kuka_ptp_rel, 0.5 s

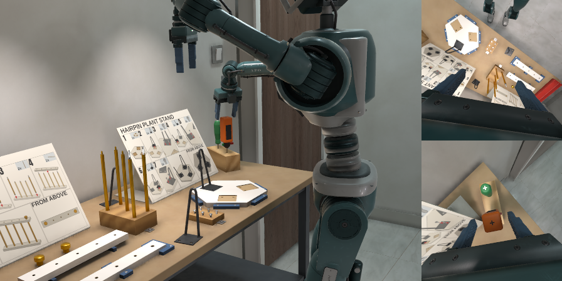R joints 54 74 -55 77 -113 76 -129, 477 -592 234, 20 -24 -95, -75 -66 1, 68. L joints 122 9 -96 75 -59 97 -113, 445 -11 499, 0 0 -100, 0 100 0, 110. Torso joints 502. Base. Camera -51 1467 647, 27 -93 -24, -96 -27 -4

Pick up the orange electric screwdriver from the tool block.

R: PTP_REL {A1 -4.86, A2 -3.21, A3 -2.15, A4 -4.29, A5 -1.38, A6 -7.68, A7 0.78}
